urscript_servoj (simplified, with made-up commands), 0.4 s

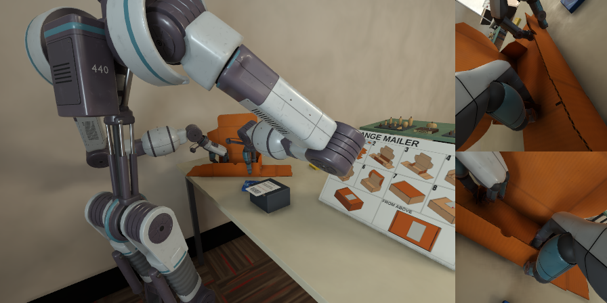R joints 37 43 -61 113 21 -62 47, 559 -98 39, 0 1 -100, 95 31 1, 10, tips 23 44 152, 30 75 154, 6 75 153. L joints 24 34 -40 107 32 -54 -26, 596 106 23, 33 17 -93, -47 88 0, 0, tips 20 -46 152, 26 -63 152, 6 -63 154. Torso joints 568. Base. Camera -433 -581 481, 82 50 -29, 50 -86 -9
right: servoj([0.6410, 0.7565, -1.0578, 1.9681, 0.3611, -1.0763, 0.8163])
right: rq_move(233)
right: set_thumb([0.023, 0.044, 0.152])
right: set_index([0.030, 0.075, 0.154])
right: set_middle([0.006, 0.075, 0.153])
left: servoj([0.4125, 0.5978, -0.6945, 1.8619, 0.5615, -0.9502, -0.4505])
left: rq_move(255)
left: set_thumb([0.020, -0.046, 0.152])
left: set_index([0.026, -0.063, 0.152])
left: set_middle([0.006, -0.063, 0.154])
set_torso([0.568])
set_base([0.000, 0.000, 0.0000])

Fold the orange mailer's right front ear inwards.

right: servoj([0.6481, 0.7533, -1.0565, 1.9641, 0.3641, -1.0774, 0.8128])
right: rq_move(232)
right: set_index([0.030, 0.074, 0.154])
left: servoj([0.4129, 0.5925, -0.7011, 1.8332, 0.5602, -0.9362, -0.4615])
left: rq_move(254)
left: set_thumb([0.025, -0.074, 0.140])
left: set_index([0.028, -0.048, 0.146])
left: set_middle([0.007, -0.053, 0.149])
set_torso([0.566])
set_base([0.000, 0.000, -0.0004])
